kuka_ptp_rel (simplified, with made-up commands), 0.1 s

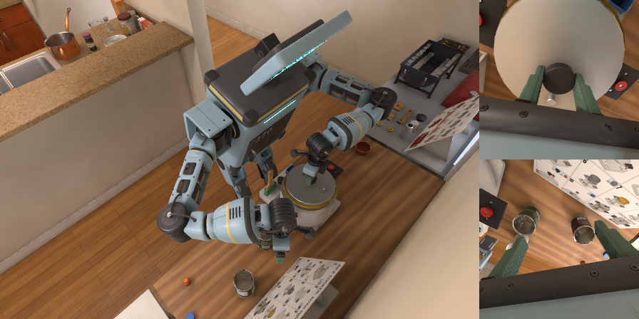R joints 97 61 -69 112 90 -103 5, 440 -320 310, 0 0 -100, 71 -71 0, 100. L joints 106 14 -94 118 87 -87 -63, 324 1 234, 0 0 -100, -23 97 0, 42. Torso joints 473. Base. Camera 651 -603 1209, -49 37 -79, 67 74 -7

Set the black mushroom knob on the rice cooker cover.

L: PTP_REL {A1 0.14, A2 -0.01, A3 -0.13, A4 0.03, A5 0.04, A6 0.14, A7 -10.16}
L: GRIP(32.4)
